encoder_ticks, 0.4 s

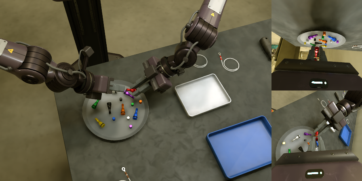R joints 101 41 -124 111 -18 15 -160, 443 17 112, 0 73 -68, 60 54 59, 9. L joints 58 58 -77 106 -46 18 43, 442 73 68, 0 -77 -64, 100 -1 0, 15. Torso joints 725. Base. Camera 837 -70 824, -45 17 -88, 32 95 1
3202,2519,638,3315,1845,2223,229,9,2705,2710,1172,3251,1525,2250,2535,15,725,0,0,2048

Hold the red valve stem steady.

3183,2498,643,3303,1855,2210,231,0,2705,2710,1172,3251,1525,2250,2535,0,725,0,0,2048
